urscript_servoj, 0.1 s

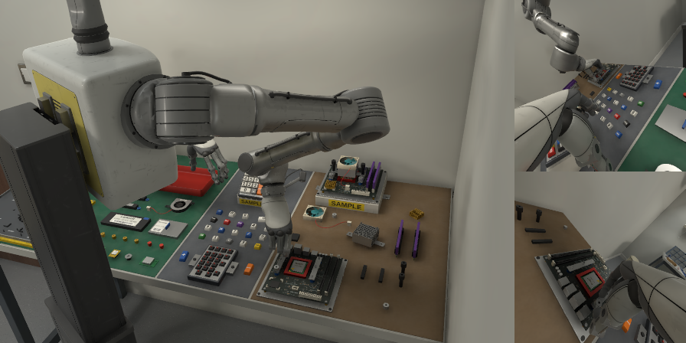R joints 72 31 -111 117 87 -83 -131, 371 -158 39, -1 -1 -100, -61 -79 1, 10, tips 17 32 122, 18 70 124, 7 47 80, -11 43 71. L joints 27 72 -65 140 58 -42 -11, 378 193 133, 0 0 -100, -14 99 0, 104, tips 9 10 133, 25 -112 135, 7 -113 135, -11 -113 131. Torso joints 907. Base. Camera -307 -903 880, 54 67 -51, 75 -66 -7
servoj([1.2529, 0.5465, -1.9458, 2.0439, 1.5236, -1.4407, -2.2811]) # right
rq_move(231) # right
set_thumb([0.017, 0.032, 0.122]) # right
set_index([0.018, 0.070, 0.124]) # right
set_middle([0.007, 0.047, 0.080]) # right
set_ring([-0.011, 0.043, 0.071]) # right
servoj([0.4701, 1.2556, -1.1291, 2.4356, 1.0040, -0.7294, -0.1961]) # left
rq_move(0) # left
set_thumb([0.009, 0.010, 0.133]) # left
set_index([0.025, -0.112, 0.135]) # left
set_middle([0.007, -0.113, 0.135]) # left
set_ring([-0.011, -0.113, 0.131]) # left
set_torso([0.907])
set_base([0.000, 0.000, 0.0000])

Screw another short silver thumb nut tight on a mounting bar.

servoj([1.3010, 0.4619, -2.0861, 2.1322, 1.3043, -1.5248, -2.4729]) # right
set_index([0.018, 0.069, 0.124]) # right
set_middle([0.007, 0.047, 0.079]) # right
servoj([0.4705, 1.2546, -1.1292, 2.4348, 1.0044, -0.7294, -0.1960]) # left
set_base([0.000, 0.000, -0.0003])
